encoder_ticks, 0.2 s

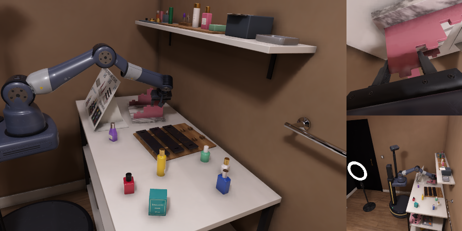R joints 12 72 37 45 71 81, 742 13 107, 22 64 -74, -95 32 -1, 60. Torso joints 499. Base. Camera 8 -1103 605, 56 73 -40, 81 -58 7
2180,2870,2475,2565,2850,2972,60,499,0,0,2048

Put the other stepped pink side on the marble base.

2180,2869,2476,2565,2850,2972,69,499,0,0,2048
